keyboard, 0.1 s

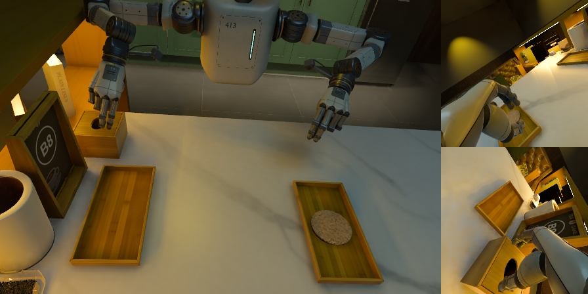R -261 513 700, -26 96 2, 6 3 -100, 74, tips 15 3 127, 24 91 125, 6 93 125, -10 40 66, -22 39 60. L 288 486 634, -29 86 -41, 29 49 82, 27, tips 15 -27 124, 23 -69 125, 6 -70 124, -10 -40 65, -21 -39 59. Camera 628, 6 65 75, 100 -9 0

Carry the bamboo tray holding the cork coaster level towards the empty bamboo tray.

R> d21 r1 s4 k1 q1 l1 x13 thumb 0 2 0 index 0 -2 0 middle 0 -3 0 L> d4 f3 s2 z4 thumb 0 5 1 index 1 -3 1 middle 0 -2 1 ring 0 0 2
